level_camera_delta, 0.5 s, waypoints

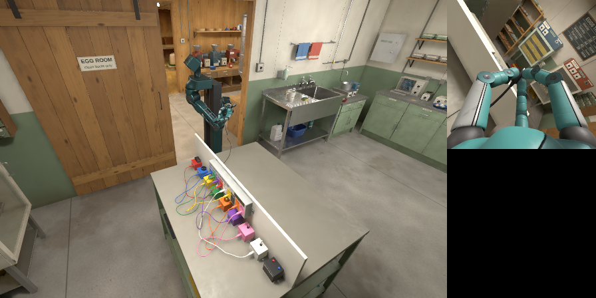R -7 661 1383, -45 15 -88, -88 -25 41, 10, tips 0 -14 152, 9 5 151, -13 7 152. Base. Camera 1943, 2 56 83, 100 -3 0

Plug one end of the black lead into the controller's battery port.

R520370500477466510490t500502499i500500500m504497498 B499500499
